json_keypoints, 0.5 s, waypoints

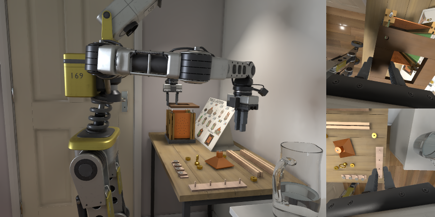R 535 -137 1013, 0 0 -100, 38 -92 0, 16. L 326 444 1025, 0 0 -100, 100 10 0, 42. Base. Camera 218 -959 1199, 4 99 -14, 100 -4 2
{"right": {"points": [535.4, -137.8, 1133.2, 528.5, -120.9, 1013.2, 542.2, -153.9, 1013.1]}, "left": {"points": [326.4, 444.4, 1145.3, 357.3, 447.1, 1025.3, 295.2, 441.1, 1025.4]}, "base": [0.0, 0.0, 0.000]}

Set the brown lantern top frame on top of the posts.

{"right": {"points": [535.4, -137.9, 1135.2, 528.5, -121.0, 1015.2, 542.2, -154.0, 1015.1]}, "left": {"points": [325.2, 455.5, 1146.2, 350.6, 457.7, 1026.2, 300.3, 452.8, 1026.1]}}
